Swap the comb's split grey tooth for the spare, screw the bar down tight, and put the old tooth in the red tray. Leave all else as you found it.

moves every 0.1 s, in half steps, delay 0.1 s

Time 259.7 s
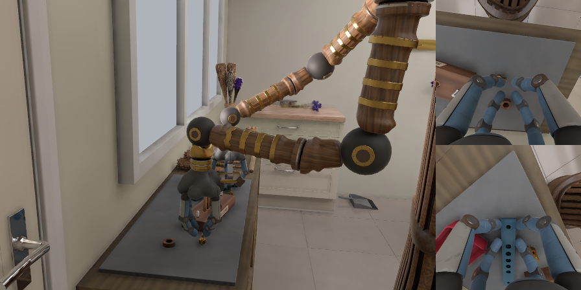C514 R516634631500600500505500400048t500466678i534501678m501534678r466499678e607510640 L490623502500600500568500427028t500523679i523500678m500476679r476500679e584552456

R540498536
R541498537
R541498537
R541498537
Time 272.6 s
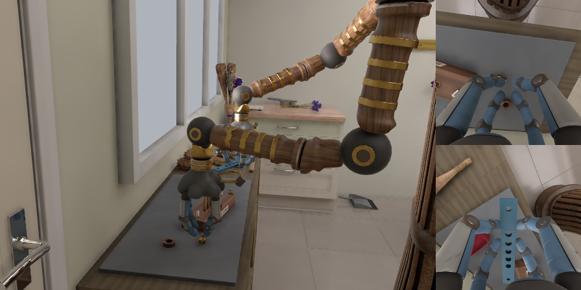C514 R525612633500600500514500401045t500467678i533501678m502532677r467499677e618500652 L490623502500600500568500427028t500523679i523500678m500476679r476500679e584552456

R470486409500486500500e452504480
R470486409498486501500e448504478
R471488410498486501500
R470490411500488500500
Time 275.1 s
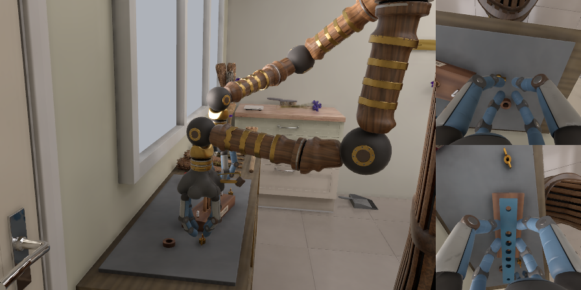C514 R501609569500600500539500408045t500467678i533501678m502532677r467499677e582505627 L490623502500600500568500427028t500523679i523500678m500476679r476500679e584552456

R500508497504500499500
R500518497507500500500
R502526496
R500530497
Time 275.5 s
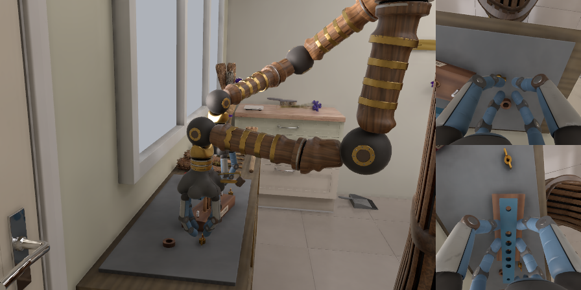C514 R501612569500600503539503408045t500467678i533501678m502532677r467499677e581506625 L490623502500600500568500427028t500523679i523500678m500476679r476500679e584552456

R502532499
R503530500
R503526500
R502518499
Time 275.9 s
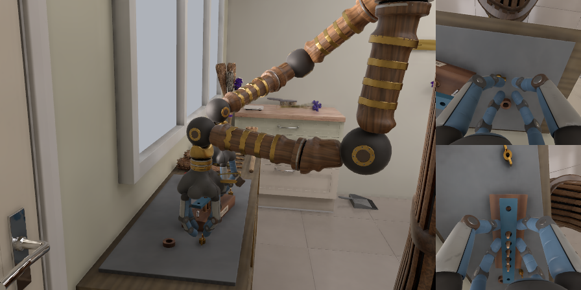C514 R501620569500600503539503408045t500467678i533501678m502532677r467499677e580509621 L490623502500600500568500427028t500523679i523500678m500476679r476500679e584552456

R502508499
hold
hold
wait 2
R501504502
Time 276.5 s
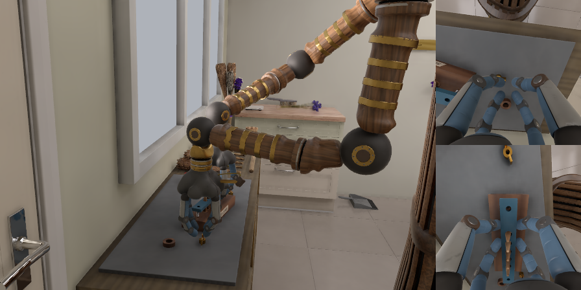C514 R501621568500600503539503408045t500467678i533501678m502532677r467499677e581510621 L490623502500600500568500427028t500523679i523500678m500476679r476500679e584552456

R500510500500502500500
R502512499
R502514499
R502516499
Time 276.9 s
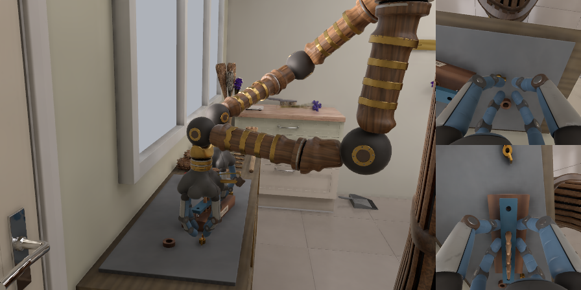C514 R501623569500600503538503408045t500467678i533501678m502532677r467499677e580511619 L490623502500600500568500427028t500523679i523500678m500476679r476500679e584552456

R503514498
R503508500
hold
hold
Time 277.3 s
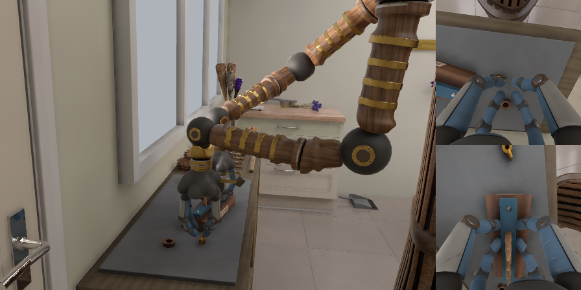C514 R501626568500600503538503408045t500467678i533500678m502532677r467499677e580512618 L490623502500600500568500427028t500523679i523500678m500476679r476500679e584552456

hold
hold
R502498499
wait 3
Rt501503499i496496498m496497499r503504499
R503500500t500501500i499499500m499499500r501501500
Rt500499500i501500500m500501500r499500500
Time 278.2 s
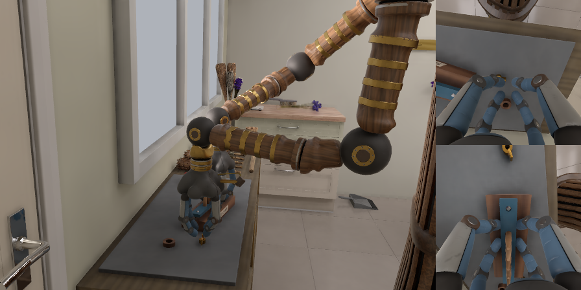C514 R501626568500600503538503408046t500466678i534501678m502533677r467499678e580512618 L490623502500600500568500427028t500523679i523500678m500476679r476500679e584552456

Rt500498500i501500500m500502500r498500500
Rt500498500i502499500m499503500r497501500
Rt500497500i503499500m499503500r497501500
Ri503499500m499504501r497501500
Rr497501501
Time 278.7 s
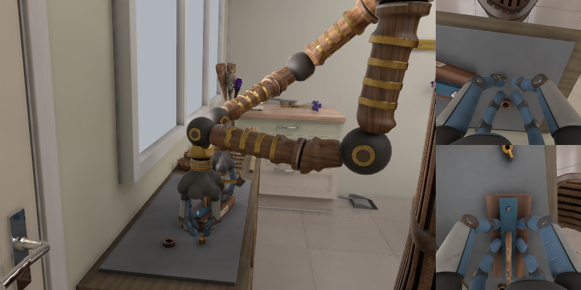C514 R501626569500600503538503408051t500463678i536501678m502534677r465499677e580512618 L490623502500600500568500427028t500523679i523500678m500476679r476500679e584552456

R502492499i501500500m500504501 L503498500
R502480499r497500501 L503500505
R503458500502500499500t500499500m499502500r498500500 L504502512
R503430500t500498500i501500500m499501500r498500500 L505504518
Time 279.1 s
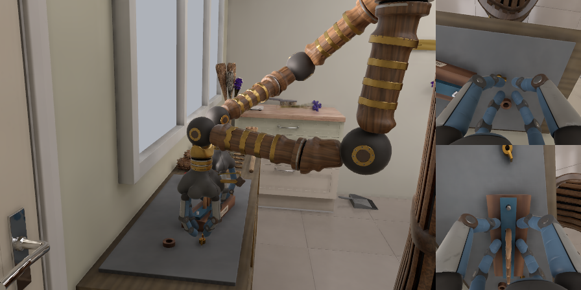C514 R501623569500600503538503408056t500462678i538500678m502538678r462500678e580510620 L490623503500600500568500427028t500523679i523500678m500476679r476500679e584552457

R503412505500504500500t500498501i502500501m499501501 L506506523
R507406517500514500500m499502501r499500501e507468541 L507508524
R517414535500530500500t500503501i497500501m499498501r503500501e522474546 L508506521
R526432562498554501500t500509500i491500500m499492500r509500500e547492550 L505502514
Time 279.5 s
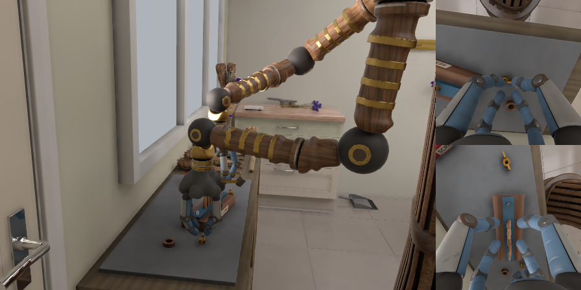C514 R502607570500600504534503406059t500460679i539500679m501539678r461500678e582505627 L491625507500600500568500427028t500523679i523500678m500476679r476500679e583552458

R535454585497572500500t500512500i488500500m500489500r512500500e569510547 L503500508
R542478598497582500500t500512500i487500500m500488500r512500500e582522538
R542496598498584501500t500502499i497500499m500498499r502500499e583530525
R540512592498580501500t500505498i492500497m500493497r507500497e576534515 L502500499
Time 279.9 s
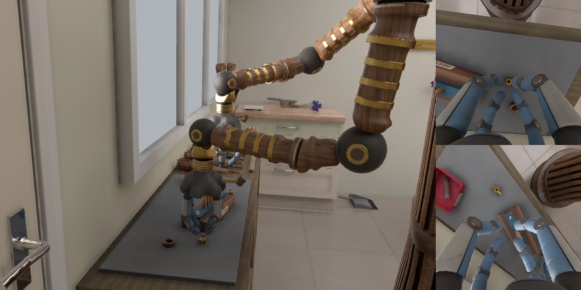C514 R508596587500600502485502401038t500472679i529500679m500530679r471500679e597507637 L491625509500600500568500427028t500523679i523500678m500476679r476500679e583551458

R532524577500568500500t500503500i497500500m500497500r504500500
R523530554500548500500t500502500i498500500m500498500r502500500
R514534534500530500500t500503498i495500498m500496498r504500498
R509538520500520500500t500500501i500500501m500499501r501500501
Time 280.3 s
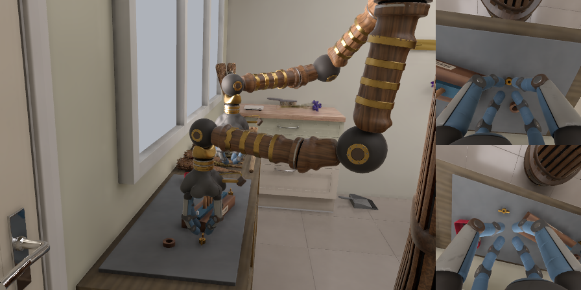C514 R515601604500600500439500421030t500476679i524500678m500526678r476500678e612514639 L491625509500600500568500427028t500523679i523500678m500476679r476500679e583552458

R508540514502514499500t500501500i498500500m500499500r502500500
R507542507502508499500t500503499i495500498m500496498r505500498
R504542502t500500501i501500501m500499501r499500501
R502544499501502502500t500499501
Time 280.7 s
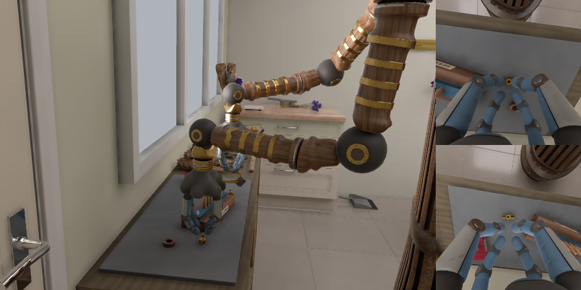C514 R517611608501600500430501429024t500478677i520500677m500522676r479500677e614518635 L491626509500600500568500427028t500523679i523500678m500476679r476500679e583552458

R502544499
R502542499e489506488
R503540498
R503536498
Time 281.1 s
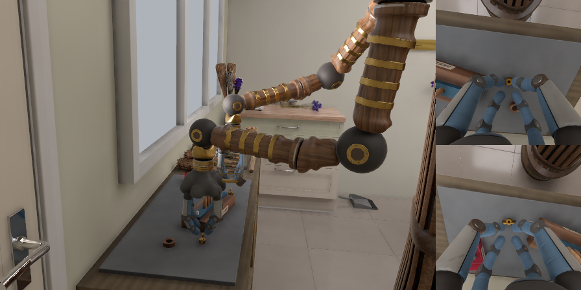C514 R517620608500600500429501429027t500476679i523500679m500524679r476500679e613520633 L491626509500600500568500427028t500523679i523500678m500476679r476500679e583552458

R502526496
R500510497
hold
hold
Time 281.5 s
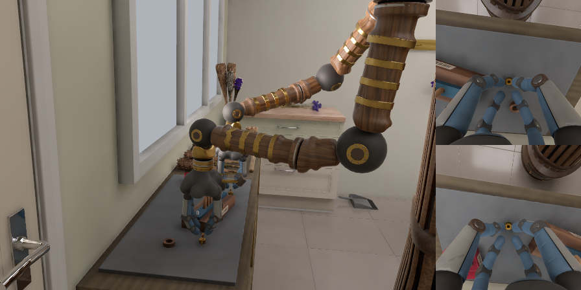C514 R517626608500600500429500429027t500476679i523500679m500524679r476500679e613522631 L491626509500600500568500427028t500523679i523500678m500476679r476500679e583552458

hold
hold
R502510499 L500508497
R502520499500502500500 L502520496
R500526497 L502528496
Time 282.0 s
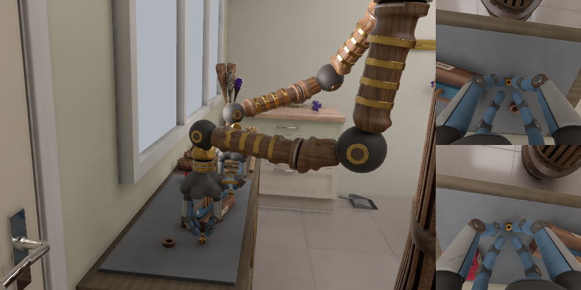C514 R517628608500600500429500430027t500476679i523500679m500524679r476500679e613522630 L491627509500600500568500427028t500523679i523500678m500476679r476500679e583552459

R502528499500502500500 L500528497501502502500
R502524496 L500524497
R503518498 L502518499
R502508499 L502510499
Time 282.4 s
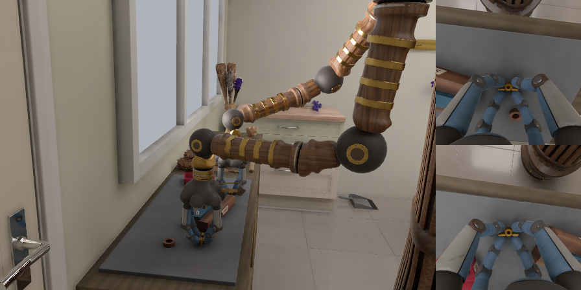C514 R517634608501600500428501430027t500476679i523500679m500524679r476500679e611524627 L491633509500600500568500426028t500523679i523500678m500476679r476500679e583552459

hold
hold
Rt500503500i497500500m500497500r503500500 Lt500498500i498500501m500503500r503500500
Rt500505500i494500500m500495500r505500500 Lt500495500i496500501m500505500r506500500
Rt500505500m500495500r505500500 Lm500505500
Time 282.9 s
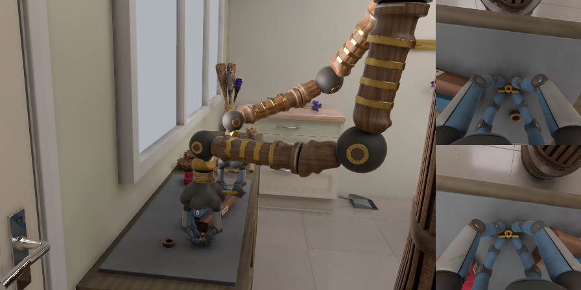C514 R517634608500600500428500430023t500479679i522500680m500522679r478500679e611524627 L491634509500600500568500426024t500522679i522500679m500478679r478500679e583552459

Rt500505500i493500499m500494500r506500500 Lt500495500i494500499m500506499r506500499
Rt500501500i498500499m500498499r502500499 Lt500495500i494500499m500506499r505500499
Rt500504498i493500497m500494497r506500497 Lt500497498i494500497m500506497r506500497
Rt500508495i487500493m499488493r512501493 Lt500494495i488500493m500511493r512500493
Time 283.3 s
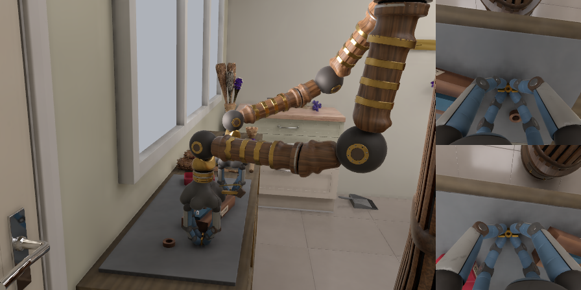C514 R517634608500600500428500430017t500482679i518500679m500518679r482500679e611524627 L491634509500600500568500426016t500517679i519500680m500482679r482500679e583552459

Rt500511494i483500491m500484491r516501491 Lt500490493i483500490m500516490r517500490
Li484500491m500514492r516500491
Lt500491495
Rr515499492
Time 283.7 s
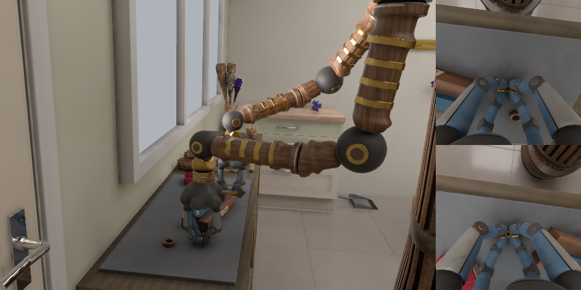C514 R517634608500600500428500430013t500483678i516500679m500517678r483500678e611524627 L491634509500600500568500426014t500517677i517500678m501483678r484499678e583552459

hold
Rm499485492
R502496499 L502496499
R502486499 L502484499
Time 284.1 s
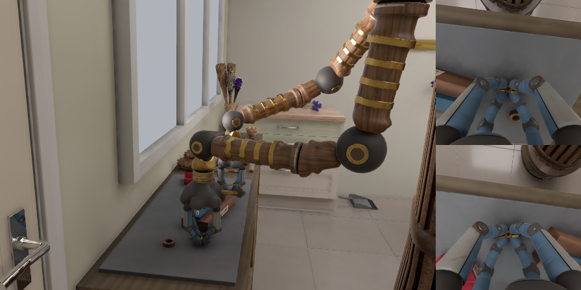C514 R517634608500600500428500430013t500483678i516500679m500517678r483500678e611524627 L491634509500600500568500427014t500517677i517501678m501483678r484499678e583552459

R500472497 L502468499500498500500i485498491m499513493r515502492
R499452496500494500500 L501446502500488500500
R500434493500482500500e496474529 L501428504500474500500
R497434485500462500500e485462535 L499432513500452500500
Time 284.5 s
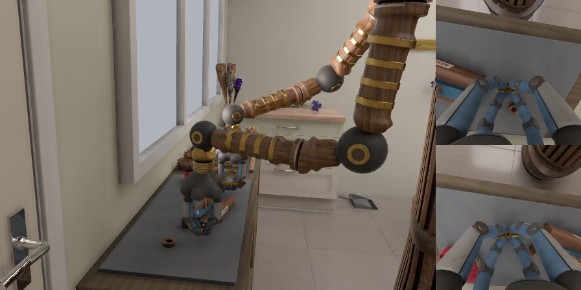C514 R516625607500600500433500426013t500483678i516500679m500517678r483500678e613521632 L491623510499600501575501434014t500517678i517500678m500483678r484500678e583552458

R494444477500442500500 L497448519499430498500
R490462472499428498500 L494470523499418498500
R490478472499424498500 L494484523500416500500
R490488472499422498500 L496494522500416500500
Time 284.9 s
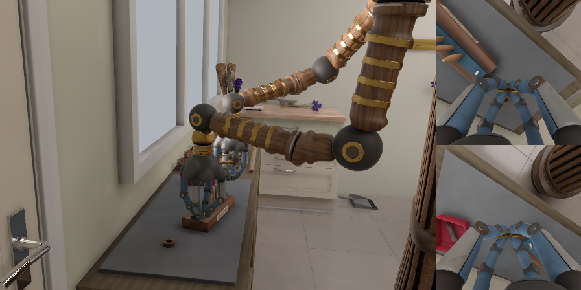C514 R514616603500600500477500403013t500483678i516500679m500517678r483500678e607513637 L490615515500600500599500485014t500517678i517500678m500483678r484500678e580551461

R492494471500422500500 L499498523500414500500
R492498471500424500500e456466507 L499498523500414500500
R494498470499424498500e456466504 L497498524500416500500
R492498471499424498500e457468501 L496498522500416500500
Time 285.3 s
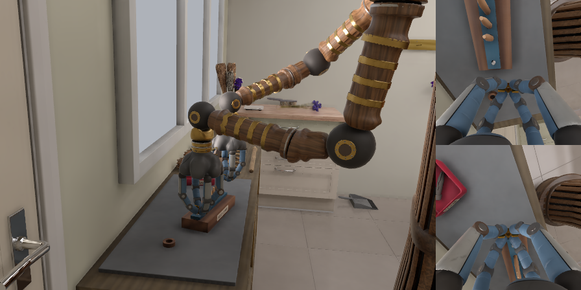C514 R512616597500600500535500406013t500483678i516500679m500517678r483500678e598505639 L489615520500600500588500548014t500517678i517500678m500483678r484500678e578551465

R490498472500422500500e459470497 L496498522501416502500
R490498472500422500500i485502492m498486492r515498492e459472494 L496498522501416502500
R492498471500424500500e461472493 L498500521501414502500
R492498471498424501500e460474491 L498500521500414500500
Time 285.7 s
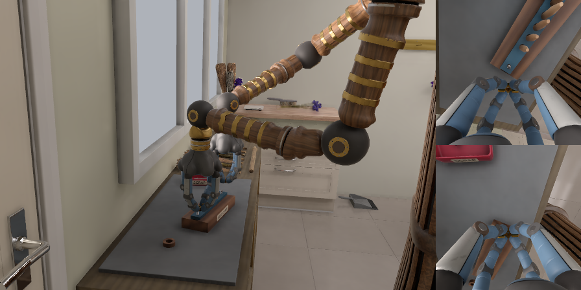C514 R510616592501600501577500436013t500483678i516500679m500517678r483499678e592500639 L488615525500600500548500588014t500517678i517500678m500483678r484500678e576550467

R492496471498422501500 L497498524500416500500
R493498473500422500500 L497496524501416502500
R493500473499424498500 L496498522501416502500
R492502474499432498500i486500492m500486492 L496502522500420500500i485500492r516501491
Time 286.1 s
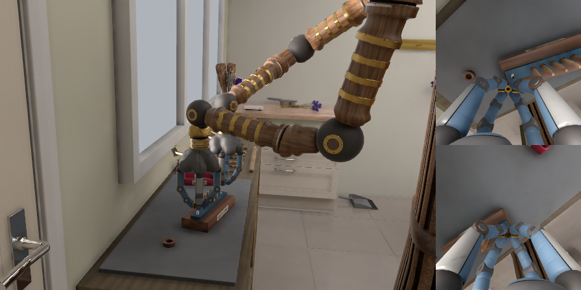C514 R508616585500600500600500497013t500483678i516501678m499517678r483499678e582493637 L487615531500600500478500597014t500517678i517500678m500483678r484500678e574549472

R495506479500444500500 L498506518500430500500
R498512487500468500500 L501512509500458500500
R501514494498490501500r515500491 L501514502501486502500
R503510498 L502510499501498502500
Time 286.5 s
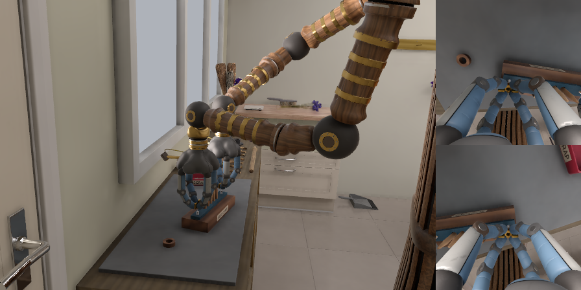C514 R507618582501600500597499524013t500483678i516501678m499517678r483499678e579493634 L486618534500600500446500584014t500517678i517500678m500483678r484500678e573548474

hold
hold
hold
L502500499500500500500
hold
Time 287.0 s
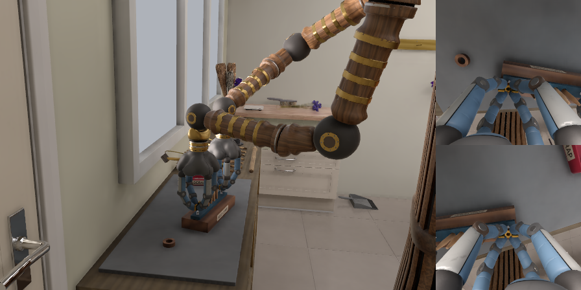C514 R507619582500600500597500523013t500483678i516501678m499517678r483499678e579493634 L486618534500600500446500584014t500517678i517500678m500483678r484500678e573548474

hold
Rt500510494i486499491m500486492r515501492
hold
hold
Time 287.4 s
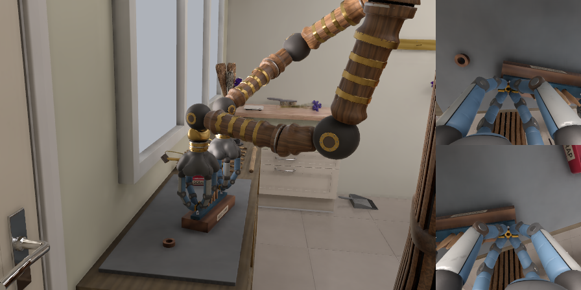C514 R507619582500600500597500523013t500483678i516500678m500517678r483499678e579493634 L486618534500600500446500584014t500517678i517500678m500483678r484500678e573548474

R502500499 L502500499
R500502500503498500500 L501502502
R499504498 L501504502
R500504497500500500500i486501493r515498492 L502506499
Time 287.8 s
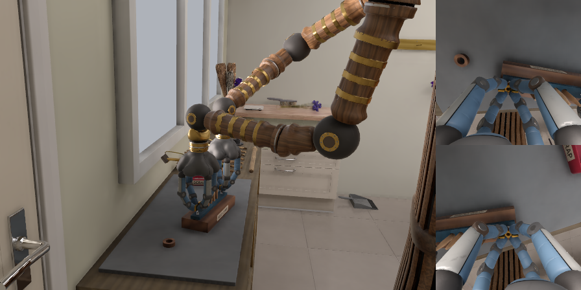C514 R507620583500600501597500524013t500484678i516500678m500517678r483501678e578493633 L487619534500600500446500584014t500517678i517500678m500483678r484500678e573548474

R502506499 L502506496
R503506500 L502506496
L502504499
hold
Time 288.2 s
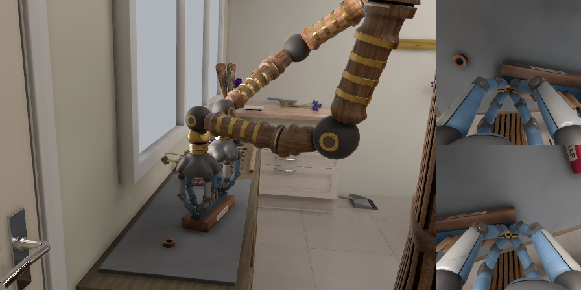C514 R507621583500600500597500524013t500483678i516500678m500517678r483500678e579494633 L487621534500600500446500584014t500517678i517500678m500483678r484500678e573548474

hold
hold
hold
R500502497i486502492 L502500499
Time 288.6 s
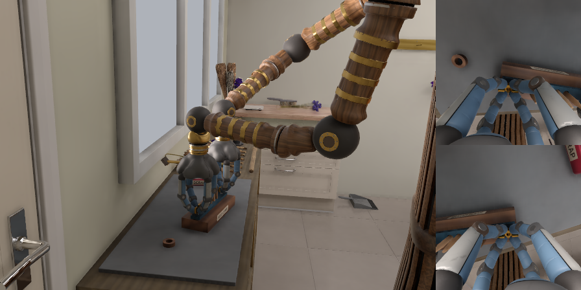C514 R507621583500600500597500524013t500483678i516500678m500517678r483500678e579494633 L487621534500600500446500584014t500517678i517500678m500483678r484500678e573548474

R500504497t500507496i489501494m499489494r511499494 L502502499t500494497i488499494m500509496r512501493
Rt500502499i496500498m500496498r504499498 L500502497t500498499i496500498m500503499r504500498
R503498498498500501500t500499500i501500500m500501500r499500500 L500500497502500499500t500501500i501500500m500499500r499500500
R504496499491500504500t500499500i501500500e514500512 L500496497509510496500
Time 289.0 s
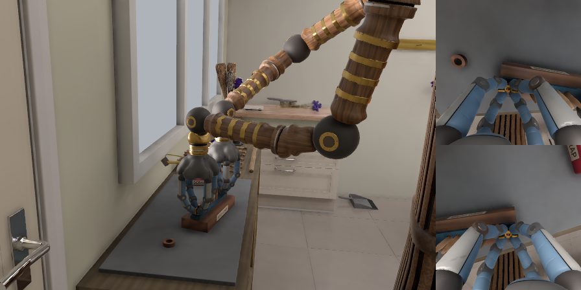C514 R507622583500600500597500524014t500483678i517500678m500517678r482500678e578495633 L487621534500600500446500584015t500517678i518500679m500483678r484500679e573548474

R506496501481500508500 L501494494520520493500
R507494503477500509500 L500492493524524493500m500501499
R507492503479508508500 L501494494524530496500
R504494499484540501500 L502496496518552502500t500499500
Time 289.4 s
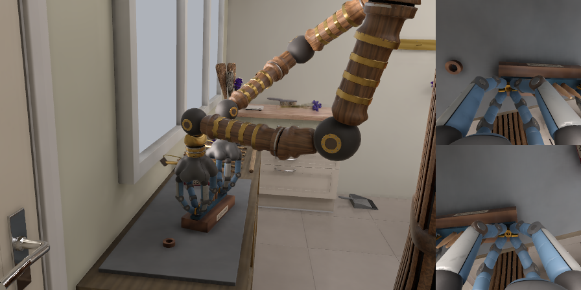C514 R507621583496599489597507523017t500481678i519499679m500518678r481500679e585496638 L486621534505599511457492590017t500518678i519500679m500482678r482500679e573549472

R502498499489574491500 L502498499511578509500
R500498497491592484500i498501499e520530491 L500498497508590514500m500501500
R502498499493596483500 L502498499507594517500t500498500
R502498499495596482500 L502500499508596519500t500498499
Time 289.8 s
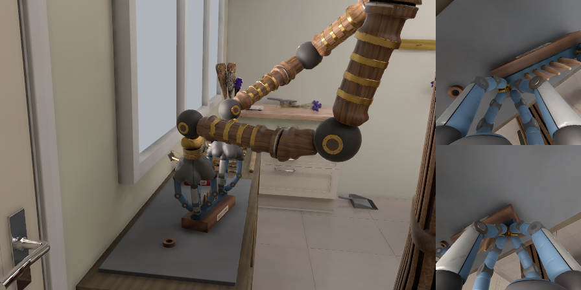C514 R507621583493598482594501467016t500482678i519499679m500518678r481501679e594503639 L486620534508598517517481597017t500518678i519500679m500481678r483500679e573549470

R500498497496596483500 L502500499507596517500m501502499
R500498497494596485500r501498500 L500498497507596517500m501503499
R502500499493596483500i498502499r501497500e521534481 L500498497507596517500t500498499
R502500499493598483500i497502498r501497499 L500500497509594516500r501500500
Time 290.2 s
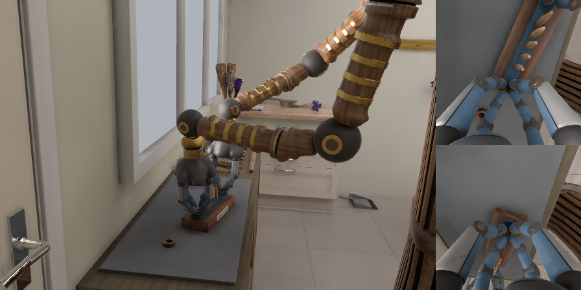C514 R507621583493598482547488413016t500482678i519499679m500518678r481501679e600511635 L486620534507598517579484559016t500517678i519500679m500482678r483500679e572549469

R502500499495598482500 L502500499509594516500
R500498497495596482500 L502500499507596517500m501503499
R500498497494596485500e517534471 L502500499507596517500m501503499
R502500499494596485500t500501500 L502500499509596516500m501502498
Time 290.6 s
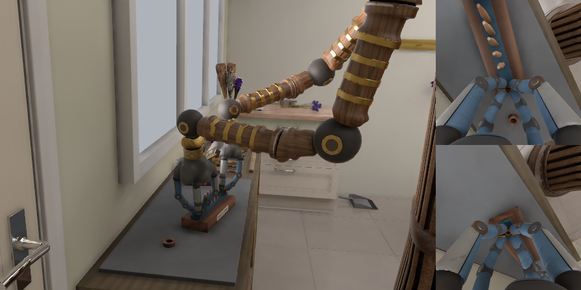C514 R507621583493598482484482403016t500482678i517500678m500518678r481500678e604518630 L486620534507598517600493499015t500517678i519500679m500482678r483500679e572549469

R502500499493596483500i499501500 L502500499509596516500m501502498
R502500499493598483500 L502500499507594517500t500499499r502500499
R502498499494598485500e514534464 L502498499507594517500
R500498497496596483500r501499500 L502498499507596517500
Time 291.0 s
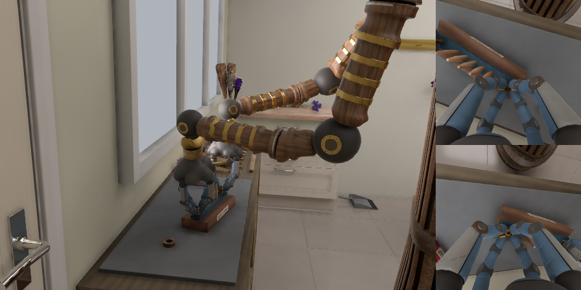C514 R507621583493598482416485449016t500482678i518500678m500518678r481500678e611528621 L486620534507598517568508427013t500516677i519500679m500484677r483500679e571549468

R500498497493596483500 L502500499509596516500
R503500498493596483500t500501499 L502500499509596516500
R502500499494596485500e507526458 L502498499508596519500m501501500r502499499
R502498499496596483500 L502498499508594519500
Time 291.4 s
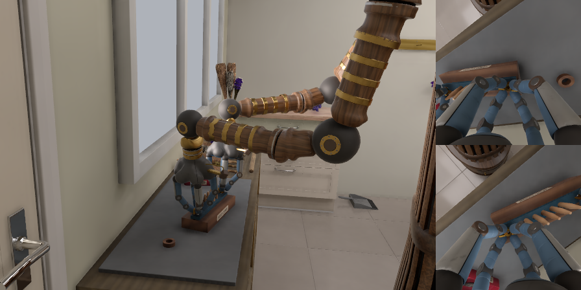C514 R507621583493598482402497519015t500483678i518500678m500518678r482500678e614535612 L486620534508598517500517402013t500516677i519500679m500483677r483500679e571549467

R502498499494596485500t500499500 L503498500507594517500t500500501m501501500
R502500499493598483500e503520459 L502500499507596517500m501500500
R503500498493598483500 L502500499507596517500r500501500
R502500499496596483500r501500499 L502500499507596517500
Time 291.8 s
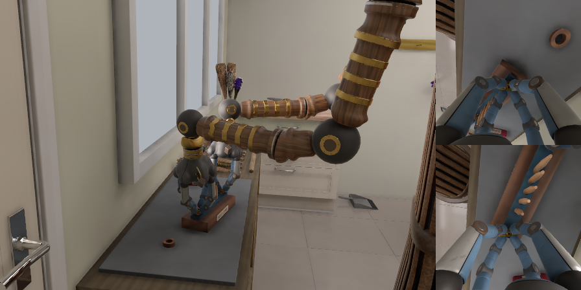C514 R507621583493598482441510580016t500482678i518500678m500518678r481499678e616540602 L486620534507598517433518428014t500517678i519500679m500483678r484499678e570549467

R502498499496596483500e497512468 L503498498507596517500
R502498499494596485500 L503498498509594516500t500500499r499500500
R502498499494596485500 L502500499509594516500m502501500
R503500498493596483500r501500500e496506476 L502498499508596519500
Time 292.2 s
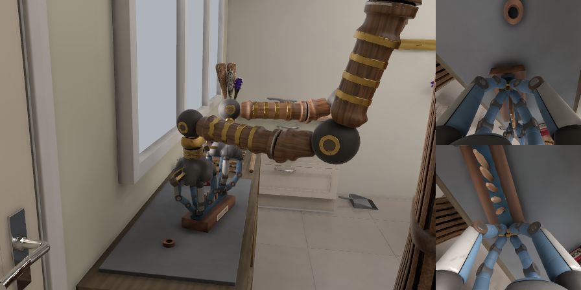C514 R507621583493598482511518598016t500482678i518499678m500518678r482500678e617543594 L486620534508598517401509492015t500517678i519500679m499483678r483500678e570549466

R503496498496566488500 L502496499506566513500
R503492498500512497500 L502492499501512502500m502501499
R502482499502476506500 L502480499498474497500
R501466502503466508500 L502466499497464495500m502501499
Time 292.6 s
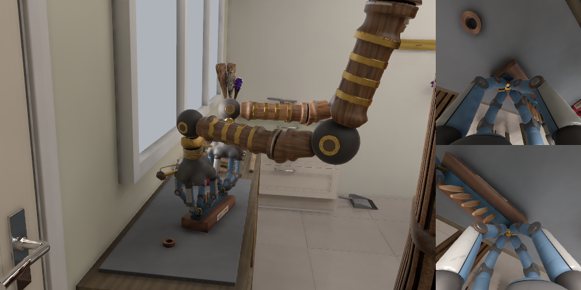C514 R507620582493598483542518589016t500482678i518500678m500518678r482500678e617544592 L486619534508598517403503523015t500517677i519500679m501482678r483500678e570549466

R502466499504452509500r499500500e494490526 L502468499496452491500m501500500
R502482499505428511500i502499500m500501500e491486536 L502482499495430486500t500501501m499498501r498500501
R503496500506412515500t500499501i503499501r498500501e490484539 L503496500494412485500t500502501i501500500m498498501
R502500499506408515500 L503500500493408483500t500502501m498498501
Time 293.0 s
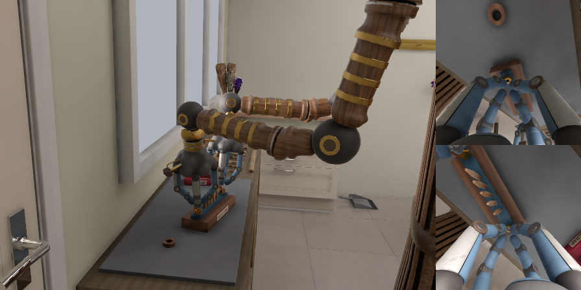C514 R507615583493598483498517599016t500482678i517501678m500518678r482500678e617542598 L486614534507598518403511479016t500518678i519500679m501483678r482500678e571549466

R502498499506406515500t500499501 L502498499493408483500m499498501r498500500
R502498499506406515500e489480544 L502498499493406483500t500501501e499500513
R502498499506408515500t500499500 L502498499493406483500r499500500
R503498500507408517500e487474548 L503498500491408484500
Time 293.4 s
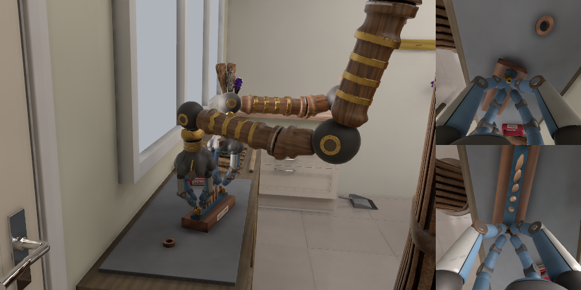C514 R507615583493598483433508574018t500481679i519500679m500519678r480500679e616538606 L486614534507598518443519420019t500519679i520500679m500481679r480500679e571549467

R502498499507406517500 L500498497491408484500
R502498499506406515500 L502500499493406483500
R502498499506408515500e480468548 L502500499493406483500
R502498499506408515500 L500498497493408483500
